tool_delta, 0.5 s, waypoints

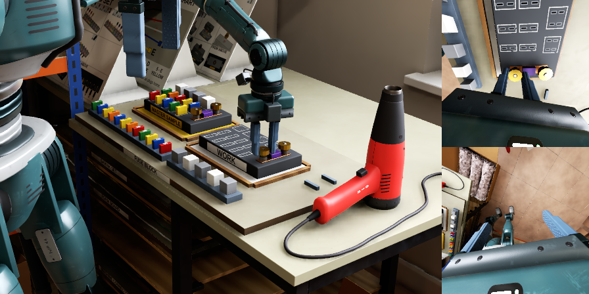R -76 242 844, 0 100 0, -26 0 -96, 110. L 98 631 1458, -1 100 1, 94 1 35, 28. Base. Camera 1491, 0 40 92, 100 -1 0

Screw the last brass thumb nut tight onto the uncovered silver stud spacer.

R500500500 L500500500500500530472 B500500500
